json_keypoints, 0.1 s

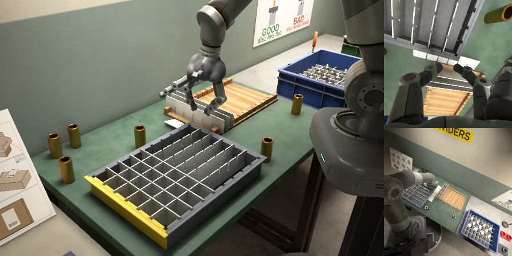R 468 -203 977, 11 -4 -99, 92 -38 11, 25, tips 0 -25 176, 30 125 157, 0 23 178, -30 125 157. Base. Camera 433 822 1501, 5 -86 -51, -100 -7 2
{"arm": {"points": [454.5, -198.4, 1096.1, 447.1, -194.2, 974.4, 488.1, -211.3, 979.5], "thumb": [0.0, -24.9, 175.5], "index": [30.3, 124.6, 157.1], "middle": [0.0, 23.2, 178.5], "ring": [-30.3, 124.5, 157.2]}, "base": [0.0, 0.0, 0.000]}

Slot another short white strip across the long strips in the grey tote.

{"arm": {"points": [450.5, -218.2, 1095.9, 442.4, -215.2, 974.2, 485.7, -225.6, 979.3], "thumb": [0.0, -25.4, 175.5], "index": [30.3, 124.7, 156.8], "middle": [0.0, 23.2, 178.4], "ring": [-30.3, 124.9, 157.0]}, "base": [0.1, 0.0, 0.000]}
